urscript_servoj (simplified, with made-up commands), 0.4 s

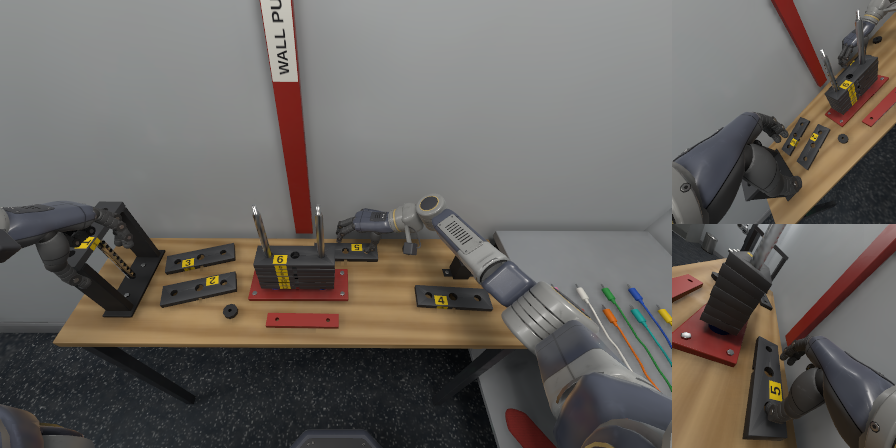R joints 23 54 -66 42 108 -58 -83, 608 -49 796, 9 34 -94, 25 90 35, 69, tips 15 4 124, 24 88 126, 6 88 126, -10 41 66, -21 39 59. L joints 107 99 -77 116 107 -60 -4, 372 367 1052, 0 -1 -100, -97 26 0, 63, tips 15 -7 124, 24 -85 126, 6 -85 126, -10 -41 66, -21 -39 59. Torso joints 562. Base. Head 0 48. Camera 111 3 1422, 67 0 -74, 0 -100 0
right: servoj([0.3999, 0.9509, -1.1461, 0.7281, 1.8903, -1.0075, -1.4566])
right: rq_move(72)
right: set_thumb([0.015, 0.004, 0.124])
right: set_index([0.024, 0.088, 0.126])
right: set_middle([0.006, 0.088, 0.126])
right: set_ring([-0.010, 0.041, 0.066])
right: set_little([-0.021, 0.039, 0.059])
left: servoj([1.8637, 1.7300, -1.3410, 2.0319, 1.8598, -1.0538, -0.0642])
left: rq_move(88)
left: set_thumb([0.015, -0.007, 0.124])
left: set_index([0.024, -0.085, 0.126])
left: set_middle([0.006, -0.085, 0.126])
left: set_ring([-0.010, -0.041, 0.066])
left: set_little([-0.021, -0.039, 0.059])
set_torso([0.562])
set_base([0.000, 0.000, 0.0000])
set_head([0.0004, 0.8320])

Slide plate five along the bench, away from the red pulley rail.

right: servoj([0.4546, 0.9604, -1.1649, 0.7145, 1.9189, -1.0508, -1.4994])
right: rq_move(48)
right: set_thumb([0.013, -0.004, 0.122])
right: set_index([0.024, 0.089, 0.126])
right: set_little([-0.021, 0.040, 0.059])
left: servoj([1.8615, 1.7329, -1.3385, 2.0306, 1.8618, -1.0554, -0.0621])
left: set_thumb([0.015, -0.007, 0.125])
left: set_middle([0.006, -0.086, 0.126])
left: set_ring([-0.010, -0.041, 0.065])
left: set_little([-0.021, -0.040, 0.059])
set_torso([0.561])
set_base([0.000, 0.000, -0.0001])
set_head([0.0016, 0.8323])
